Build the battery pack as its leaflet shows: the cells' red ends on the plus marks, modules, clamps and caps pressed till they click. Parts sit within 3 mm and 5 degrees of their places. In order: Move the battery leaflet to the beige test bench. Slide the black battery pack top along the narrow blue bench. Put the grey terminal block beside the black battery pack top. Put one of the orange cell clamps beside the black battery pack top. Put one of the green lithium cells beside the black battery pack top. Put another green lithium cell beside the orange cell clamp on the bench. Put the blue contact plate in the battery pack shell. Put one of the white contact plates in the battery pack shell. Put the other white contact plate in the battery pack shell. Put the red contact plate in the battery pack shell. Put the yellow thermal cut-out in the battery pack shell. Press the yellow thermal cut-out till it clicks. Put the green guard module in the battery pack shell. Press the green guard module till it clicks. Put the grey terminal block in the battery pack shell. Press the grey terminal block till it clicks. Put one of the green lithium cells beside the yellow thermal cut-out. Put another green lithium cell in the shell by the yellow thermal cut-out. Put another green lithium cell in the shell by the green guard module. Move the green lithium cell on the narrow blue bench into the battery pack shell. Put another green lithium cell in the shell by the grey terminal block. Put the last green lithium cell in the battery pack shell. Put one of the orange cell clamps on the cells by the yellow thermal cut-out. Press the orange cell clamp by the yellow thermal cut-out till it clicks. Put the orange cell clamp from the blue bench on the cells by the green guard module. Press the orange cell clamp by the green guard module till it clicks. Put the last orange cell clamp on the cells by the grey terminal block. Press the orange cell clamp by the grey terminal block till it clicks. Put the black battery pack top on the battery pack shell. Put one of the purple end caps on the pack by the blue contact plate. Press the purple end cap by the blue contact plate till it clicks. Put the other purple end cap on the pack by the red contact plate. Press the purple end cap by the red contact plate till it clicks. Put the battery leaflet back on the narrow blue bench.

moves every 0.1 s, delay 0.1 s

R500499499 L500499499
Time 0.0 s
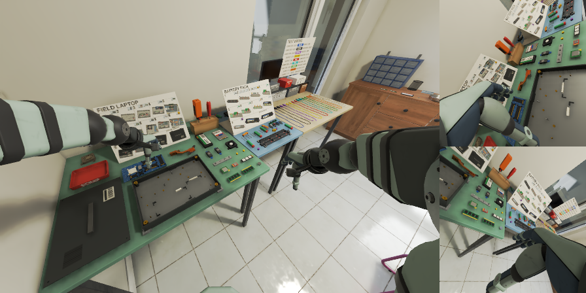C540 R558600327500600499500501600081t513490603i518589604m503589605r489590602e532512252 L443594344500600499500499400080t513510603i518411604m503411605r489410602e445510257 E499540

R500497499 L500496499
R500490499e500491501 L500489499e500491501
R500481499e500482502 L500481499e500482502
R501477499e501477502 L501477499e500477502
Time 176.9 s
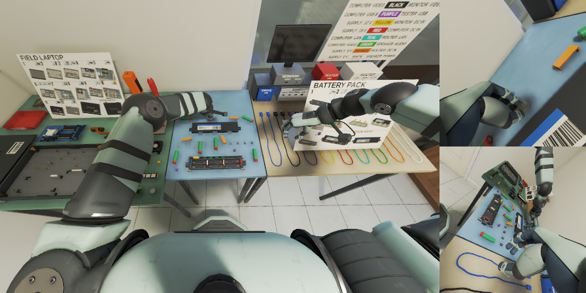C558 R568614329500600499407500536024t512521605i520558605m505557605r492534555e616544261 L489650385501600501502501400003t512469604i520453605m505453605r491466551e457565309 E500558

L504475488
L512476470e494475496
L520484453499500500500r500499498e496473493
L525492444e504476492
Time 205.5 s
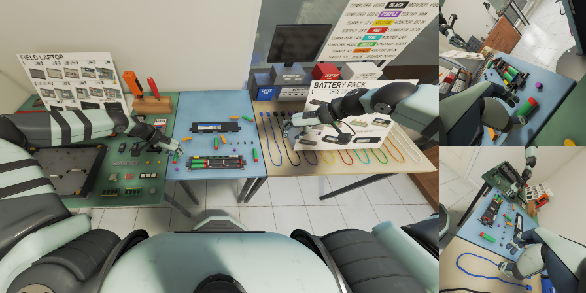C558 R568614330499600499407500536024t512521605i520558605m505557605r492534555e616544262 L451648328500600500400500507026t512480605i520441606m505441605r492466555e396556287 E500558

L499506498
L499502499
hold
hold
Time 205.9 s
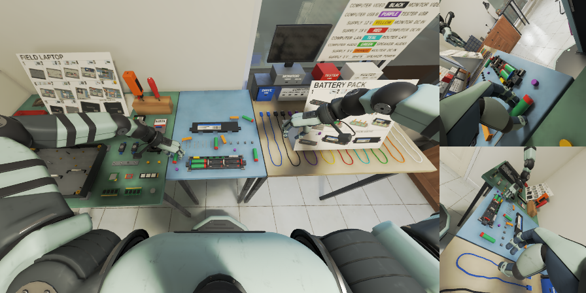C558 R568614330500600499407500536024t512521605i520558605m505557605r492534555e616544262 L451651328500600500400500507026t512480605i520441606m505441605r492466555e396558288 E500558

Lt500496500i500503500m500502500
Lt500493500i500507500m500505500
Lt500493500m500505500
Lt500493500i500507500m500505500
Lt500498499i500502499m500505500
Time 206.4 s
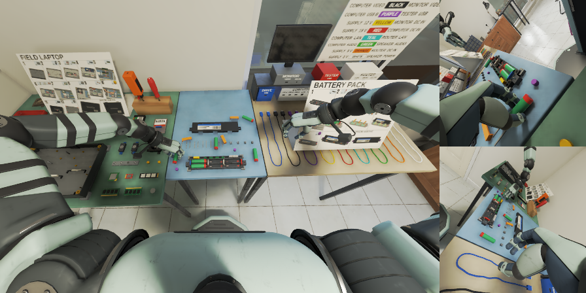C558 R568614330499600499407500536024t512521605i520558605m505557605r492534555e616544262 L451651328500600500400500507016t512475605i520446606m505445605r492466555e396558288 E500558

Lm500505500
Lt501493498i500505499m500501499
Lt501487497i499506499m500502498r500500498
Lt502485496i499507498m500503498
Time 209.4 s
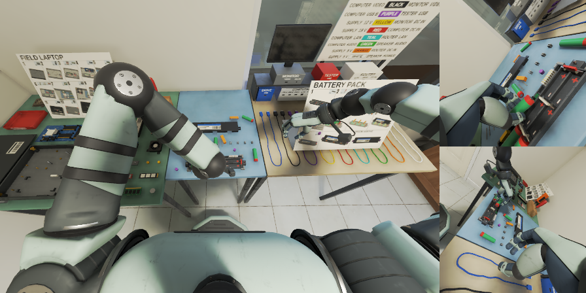C558 R568614330499600499407500536024t512521605i520558605m505557605r492534555e615544262 L495642321500599513496513401013t512473605i521448606m505447605r492464548e463545302 E500558

Lt503487496i498508497r500499499
hold
hold
hold
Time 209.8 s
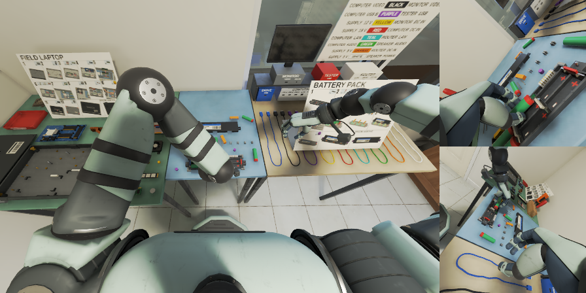C558 R568614330500600499407500535024t512521605i520558605m505557605r492534555e616544262 L496644321500599514502513401013t512473605i520448606m505447605r491463547e469546301 E500558

L500498499500497504500
L499497499500495508500
L499501499500495507500
L499504499500497504500
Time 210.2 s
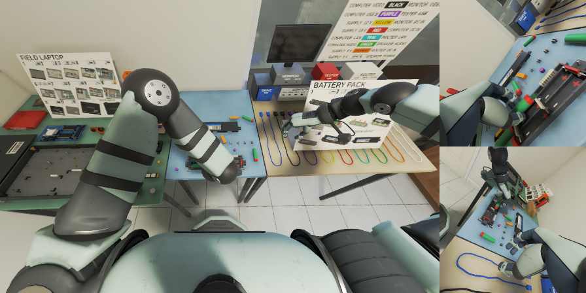C558 R568614330499600499407500536024t512521605i520558605m505557605r492534555e616544262 L496644321494599513505514401013t512473605i520448606m505447605r491463547e472546300 E500558

L500505499
L502502499
hold
hold
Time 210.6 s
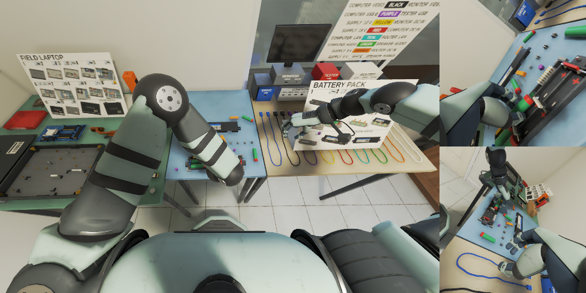C558 R568614330499600499407500536024t512521605i520558605m505557605r492534555e615544262 L496646321490599513507514401013t512473605i520448606m505447605r491463547e475547299 E500558

L499501499501500496500
L498503499501500492500
L497504499500500491500
L497503499500500492500
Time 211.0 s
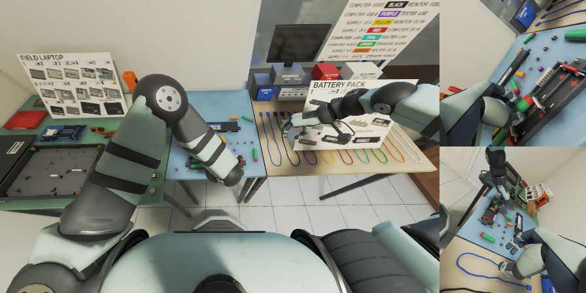C558 R567614330499600499407500536024t512521605i520558605m505557605r492534555e615544262 L497646322495599514508514401013t512473605i520448606m505447605r491463547e474548300 E500558

L498502499
hold
hold
hold
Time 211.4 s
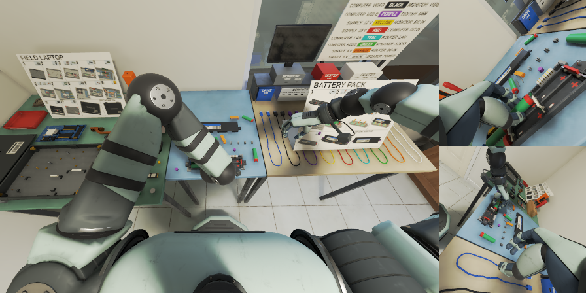C558 R568614330499600499407500536024t512521605i520558605m505557605r492534555e616544262 L497647321502599514509513401013t512473605i520448606m505447605r491463547e471549301 E500558

Lt501491497i499506498m500503498
Lt500497499i500502499m500501499
Lt500501500i500499500m500499500
hold
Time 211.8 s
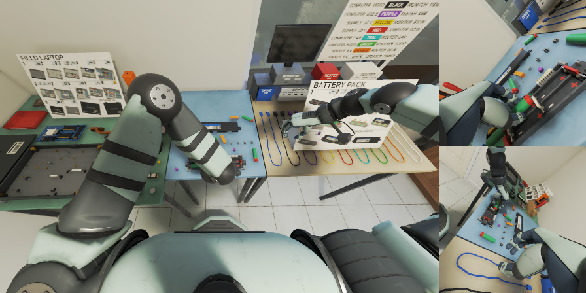C558 R568614330499600499407500536024t512521605i520558605m505557605r492534555e615544262 L497647321502599514509513401014t512474605i520448606m505447605r491463547e471549301 E500558

Li500499500m500499500
Lt500501500i500499500m500499500
Lt500503500i500497500m500497500
Lt500505500i500496500m500496500r500501501
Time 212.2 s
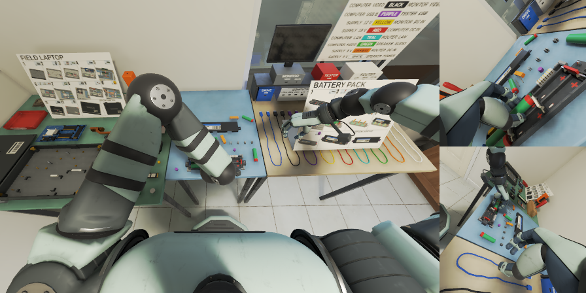C558 R568614330499600499407500536024t512521605i520558605m505557605r492534555e615544262 L497647322502599514509513401017t512475605i520446606m505445605r491463547e471549301 E500558

Lt501503499m500498500r500502505
Li500499499r500503505
Lt500499499m500501500r500502505
Lt500499500r500501504
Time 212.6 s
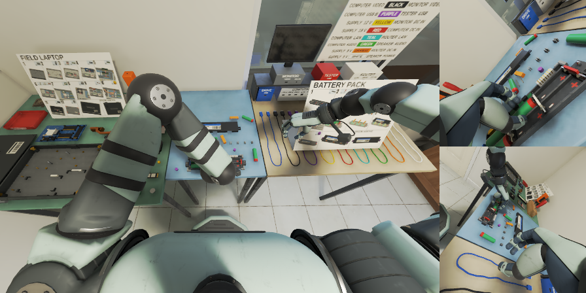C558 R568614330499600499407500536024t512521605i520558605m505557605r492534555e615544262 L497647322502599514509513401024t513479604i520443606m505442605r492466551e471548301 E500558

Lr500500503
hold
Lr500500501
Lr500500501
hold
R498500500500501500500t500499500i500501500m500502500 L499498499
R494503508500509500500 L499489499
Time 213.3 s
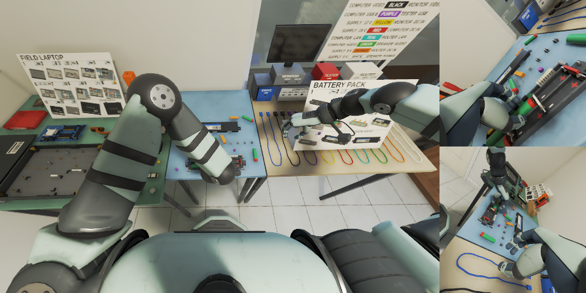C558 R568614330499600499407500536024t512521605i520558605m505557605r492534555e615544262 L497647322502599514509513401022t513478604i520443605m505443605r492466555e471548301 E500558

R489508518500517500500 L499479499
R484512527500525500500 L496470499500502500500
R482514532500530500500 L489467500500506500500
R481514532500530500500 L475471503500514501500e447471495
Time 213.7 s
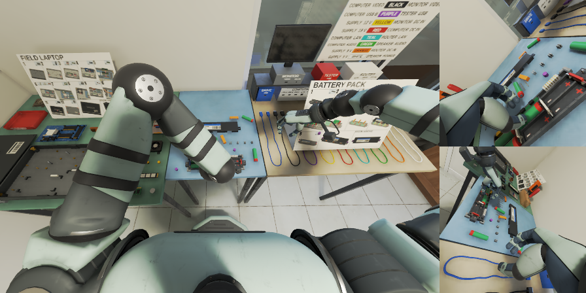C558 R564617337499600498417500555027t512520604i520559605m505559605r492534555e613545266 L496640322502599514508513401022t513478604i520443605m505443605r492466555e467542300 E500558

R482513531501529499500 L462478505499521502500e422473492
R483512528501527499500 L457483504499523503500e407481486
R485510524501524500500 L459486504499522502500e398497479
R487509522501522500500 L462488503499522502500
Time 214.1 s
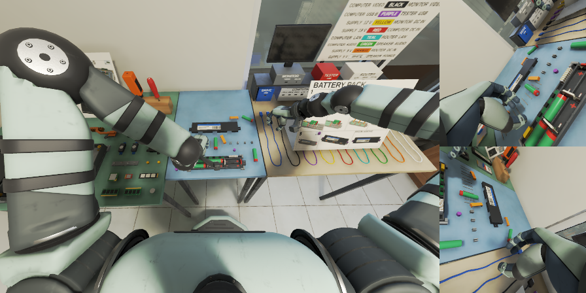C558 R557624350499600499446501584027t512520604i520559605m505559605r492534555e606544277 L483630323503599512482512402022t513478604i520443605m505443605r492466555e439531296 E500558

R488510523501522500500 L461488504498523502500
R486512526500524500500 L458486505498525503500
R485512528500526499500 L454485506499527503500
R483513531500529499500 L450484506498529502500
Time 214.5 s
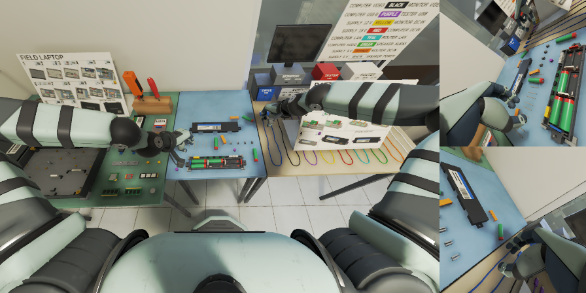C558 R552628361498600499477501597027t512520604i520559605m505559605r492534555e596544289 L467625326503600509451509413022t513478604i520443605m505443605r492466555e399539280 E500558

R482514534501532499500 L446483506497531503500
R481515536501533500500 L445483507497532503500e481518474
R482515536501532500500 L448484506496531503500e493508490
R484516532501530500500 L458487505496525503500e502497502
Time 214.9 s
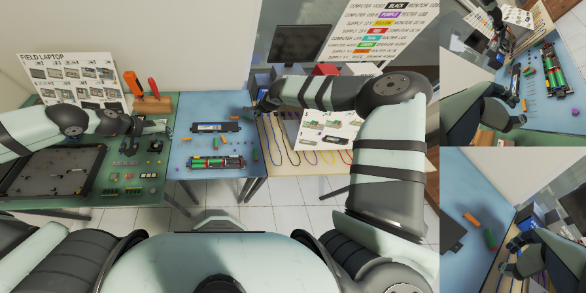C558 R545634375499600499521501598027t512520604i520559605m505559605r492534555e574549303 L446618329503600504419505442022t513478604i520443605m505443605r492466555e383549262 E500558

R487516526501525499500 L471489503497518503500
R492515514501515500500 L486493500498510502500
R497512503
R502507499e492505500 L501499498
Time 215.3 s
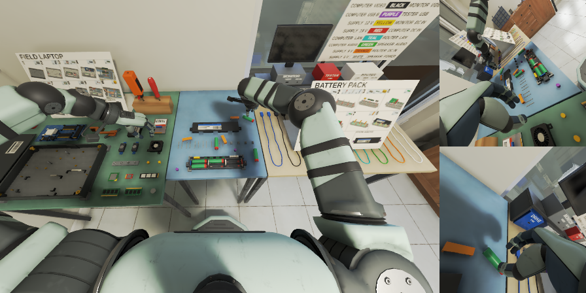C558 R539642385499600500553501584027t512520604i520559605m505559605r492534555e552563308 L432614330501600500406501466022t513478604i520443605m505443605r492466555e384548261 E500558

Re494502500
R501499499
hold
hold
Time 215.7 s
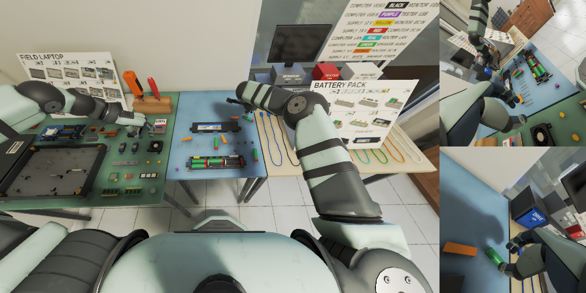C558 R539644386499600500554500584027t512520604i520559605m505559605r492534555e550564309 L432614331501600500406501466022t513478604i520443605m505443605r492466555e384548262 E500558

hold
R502499498 L502498498
R503499498 L503498498
R503499498
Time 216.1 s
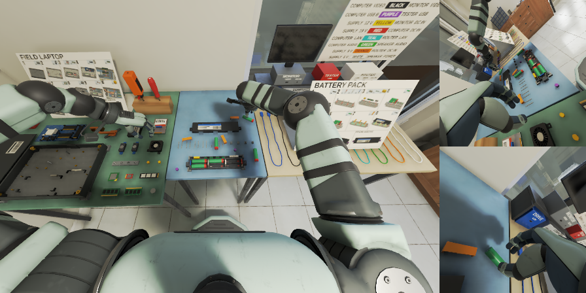C558 R539644386499600500554500584027t512520604i520559605m505559605r492534555e550564309 L432614330501600500406500466022t513478604i520443605m505443605r492466555e384547262 E500558

hold
hold
R502506498500501500500
R503512498
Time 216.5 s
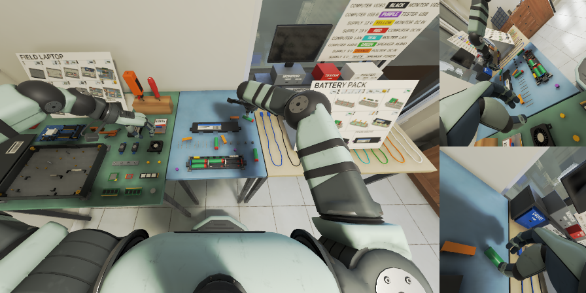C558 R540644386499600500554500584027t512520604i520559605m505559605r492534555e551563309 L432614330501600500406500466022t513478604i520443605m505443605r492466555e384547262 E500558

R502514498
R502512499
R501513498
R501512498
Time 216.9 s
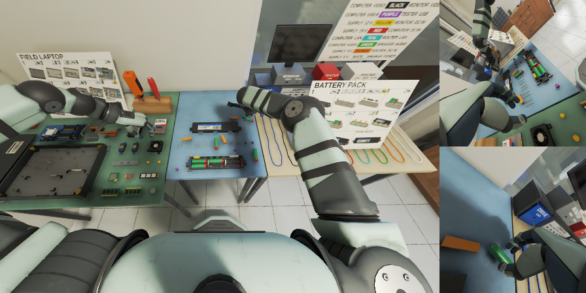C558 R540650386499600500555500584027t512520604i520559605m505559605r492534555e550567309 L432614330501600500406500466022t513478604i520443605m505443605r492466555e384547262 E500558

hold
hold
hold
R501500499
hold
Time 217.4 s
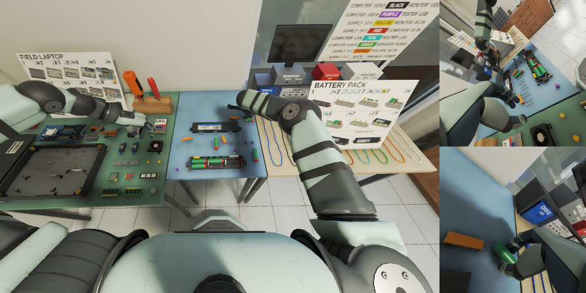C558 R540652385499600500555500584027t512520604i520559605m505559605r492534555e549569310 L432614330501600500406500466022t513478604i520443605m505443605r492466555e384547262 E500558

hold
Rt501502500i500498500m500498500
Rt501505500i500495500m500495500
Ri500495500m500495500
Rt500505500i500494500m500495500
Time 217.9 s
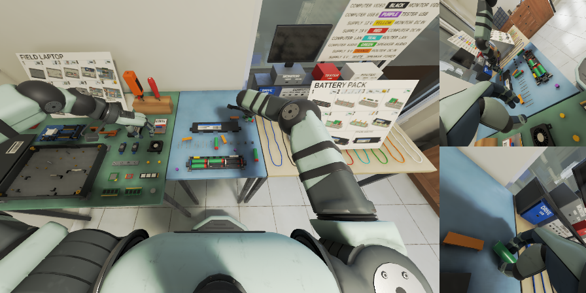C558 R540653386499600500555500584024t512521605i520557605m505557605r492534555e549570310 L432614330501600500406500466022t513478604i520443605m505443605r492466555e384547262 E500558

Rt500504500i500494500m500495500
Rt500505500i500494500m500495500
Rt500500499i500500499m500495500
R501500498t500505499i499497499m500499499
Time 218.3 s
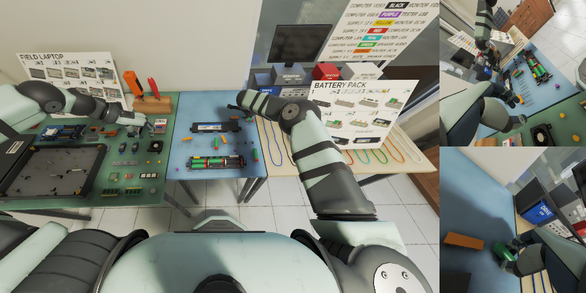C558 R540652386499600500555500584015t513524605i521551606m505552606r492534555e549569310 L432614330501600500406500466022t513478604i520443605m505443605r492466555e384547262 E500558

Rt501510497i499495498m500497498r500500498
Rt501513497m500497498
Ri499495498r500500498
Ri499494498m500496498r500500498
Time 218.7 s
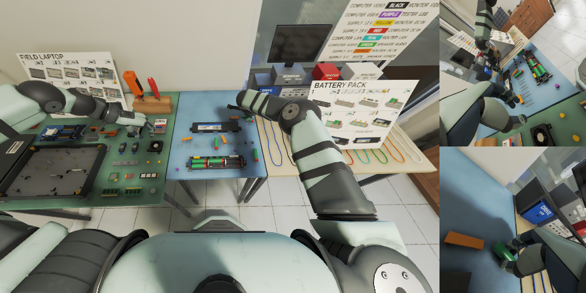C558 R540652385499600500555500584014t513525605i520551605m505551605r492534554e549569310 L432614330501600500406500466022t513478604i520443605m505443605r492466555e384547262 E500558

R501498499r500500498
R501489499r500500498
R500479496
R494473487500498500500r500500498
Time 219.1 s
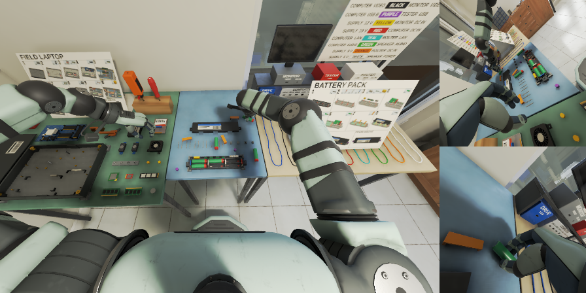C558 R540651385499600500555500584014t513525605i520551605m506552605r492534551e550568309 L432614330501600500406500466022t513478604i520443605m505443605r492466555e384547262 E500558

R487473475500495500500
R479482461500491500500
R472493451500488500500r500501498
R468500446499487500500e508483495
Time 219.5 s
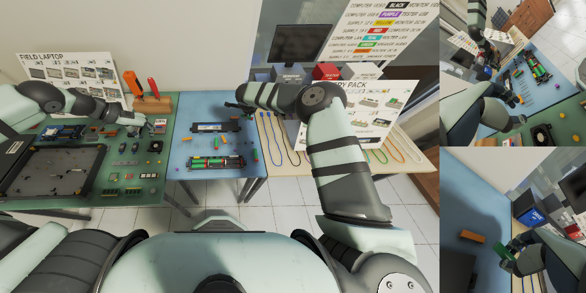C558 R535641376500600501548500587014t513525605i520551605m506552605r492534550e555556307 L432614330501600500406500466022t513478604i520443605m505443605r492466555e384547262 E500558

R468500446499487500500
R469500446499487500500
R469500446499487500500m499495498r499501499
R468500446499487500500
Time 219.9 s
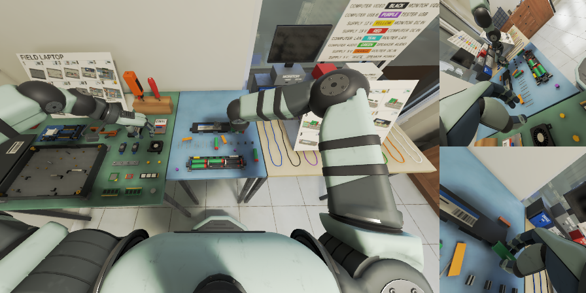C558 R521641354500600501531500595014t513525605i520551605m506552605r492535548e556549305 L432614330501600500406500466022t513478604i520443605m505443605r492466555e384547262 E500558

R468500446500487500500
R468500446500487500500
R469500448500487500500e473498496
R473500453499488500500
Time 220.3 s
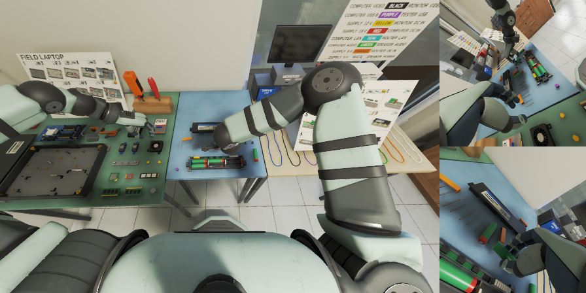C558 R507641332499600501512500599014t512525605i520551605m505552605r491536547e547545303 L432614331501600500406500466022t513478604i520443605m505443605r492466555e384547262 E500558

R478501460499490500500
R487505476500494500500
R495510490
R500509497
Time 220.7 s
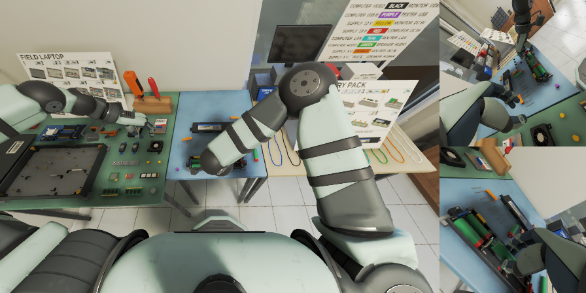C558 R497642317499600500497500600014t512525605i520551605m505552605r491536547e537544302 L433614331501600500406500466022t513478604i520443605m505443605r492466555e384547263 E500558

hold
hold
hold
hold
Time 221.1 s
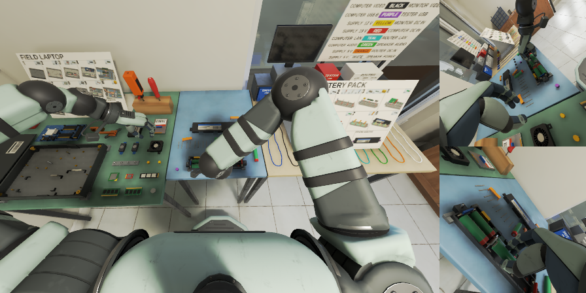C558 R497644316499600500497500600014t512525605i520551605m505552605r491536547e536546302 L433614331501600500406500466022t513478604i520443605m505443605r492466555e384547262 E500558

hold
R500499500
hold
R500499500
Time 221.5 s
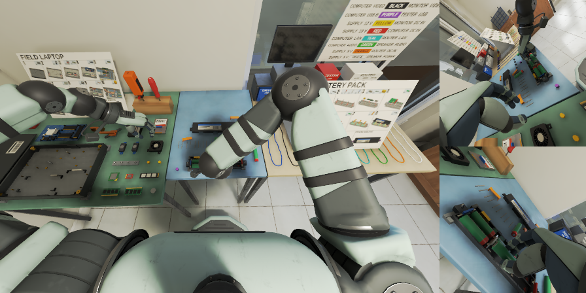C558 R497644316499600500497500600014t512525605i520551605m505552605r491536547e536546302 L433614331501600500406500466022t513478604i520443605m505443605r492466555e384547262 E500558

hold
hold
hold
R503500499500500503500
R504501500500501506500
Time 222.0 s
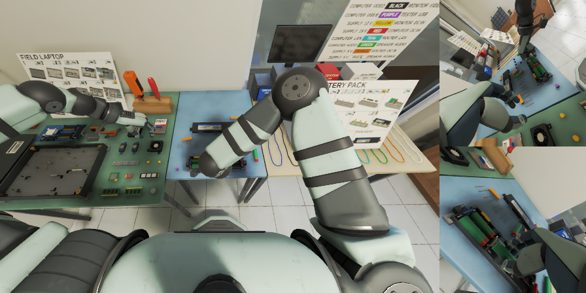C558 R497644317499600500497500600014t512525605i520551605m505552605r491536547e536546302 L433614331501600500406500466022t513478604i520443605m505443605r492466555e384547263 E500558

R503505500
R502507499
R501505499
R500502499
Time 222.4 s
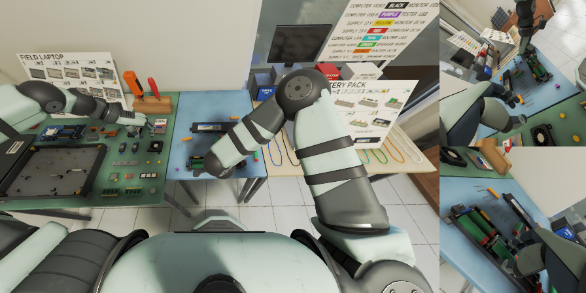C558 R497646317494600500498500600014t512525605i520551605m505552605r491536547e538548303 L432614331501600500406500466022t513478604i520443605m505443605r492466555e384547262 E500558

hold
hold
Rt502508498i499495499m500496499
Rt501503500i500498500m500499500
R501499499t500499500i500501500m500501500
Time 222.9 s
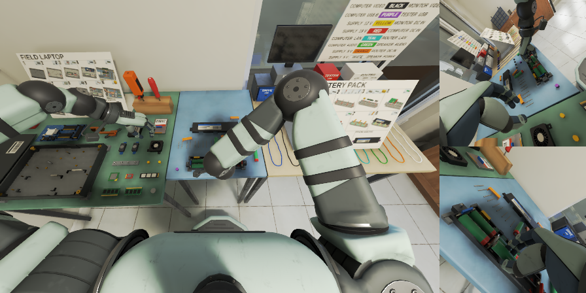C558 R497647317494600500498500600014t513525605i521551605m505552605r491536547e538548303 L433614331501600500406500466022t513478604i520443605m505443605r492466555e384547262 E500558

hold
Rm500501500
Rt500499500i500501500m500501500
Rt500497500i500503500m500503500
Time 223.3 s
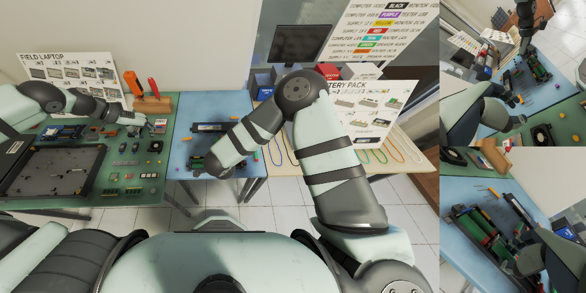C558 R497647317494600500498500600017t513523605i521552606m505553605r491536547e538548303 L433614331501600500406500466022t513478604i520443605m505443605r492466555e384547262 E500558

Ri500504500r500499501
Rt500499500r500499504
Rm500501500
Ri500502500r500499503
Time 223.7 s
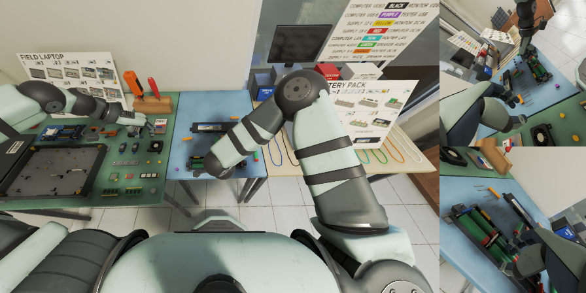C558 R497647317494600500498500600022t513521605i520555605m505556605r491535548e538548303 L433614331501600500406500466022t513478604i520443605m505443605r492466555e384547263 E500558

Ri500502500
hold
Ri500502500
hold
Ri500502500
hold
R501498499
R503489499500499500500
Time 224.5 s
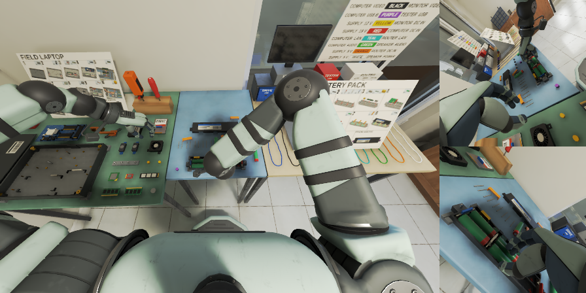C558 R497647317494600500498500600022t513521605i520557605m505556605r491534551e538548303 L433614331501600500406500466022t513478604i520443605m505443605r492466555e384547263 E500558

R506480500500495500500r500500501
R516481504500484500500i500499501r501500502
R527489507500474500500i500499500r501500503
R534496509500469501500e587498495
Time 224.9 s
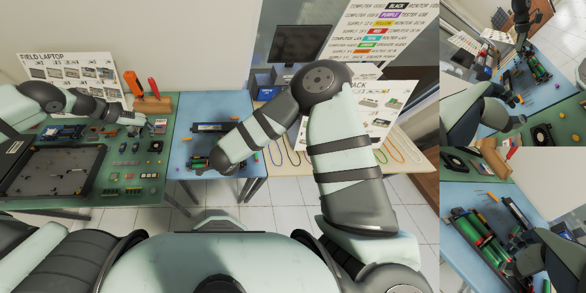C558 R500641318495600499488500599023t513521605i520558605m505556605r491534552e547543303 L433614331501600500406501466022t513478604i520443605m505443605r492466555e384547263 E500558

R534499509500469501500r500500502e579497485
R532498509501468501500e570499478
R532497509502466500500e565507476
R534498510502464500500
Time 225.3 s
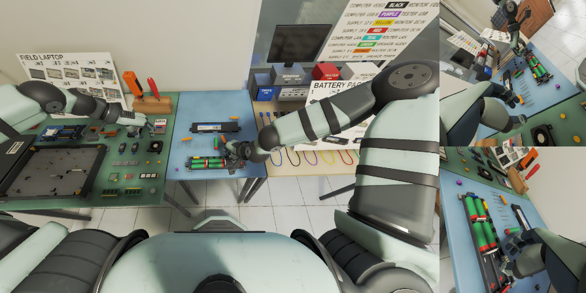C558 R513640321495600497447500585023t513521605i520557605m505556605r492534555e579542297 L432614331501600500406500466022t513478604i520443605m505443605r492466555e383547262 E500558

R536499510501464500500
R537500510501464500500
R537499510502464500500
R535500510501465499500
